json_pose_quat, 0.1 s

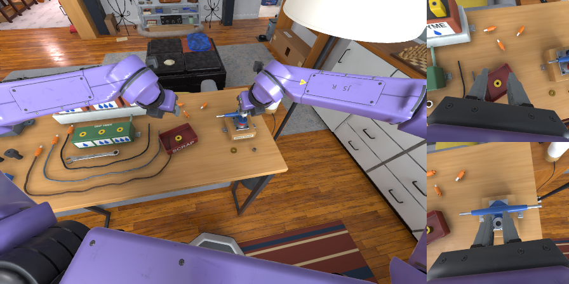R 580 -5 115, 45 20 -87, 40 -92 0, 21. L 499 242 144, 50 0 -86, -1 -100 0, 40. Base. Head 10 54. Camera 142 43 515, 57 8 -82, 17 -99 2
{"right": {"position": [0.580, -0.005, 0.115], "rotation": [0.052, -0.947, -0.199, -0.248], "gripper": 0.021}, "left": {"position": [0.499, 0.242, 0.144], "rotation": [0.001, 0.965, -0.003, 0.260], "gripper": 0.040}, "base": [0.000, 0.000, 0.000], "head": [0.167, 0.942]}

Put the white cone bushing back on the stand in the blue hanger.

{"right": {"position": [0.580, -0.005, 0.110], "gripper": 0.000}}
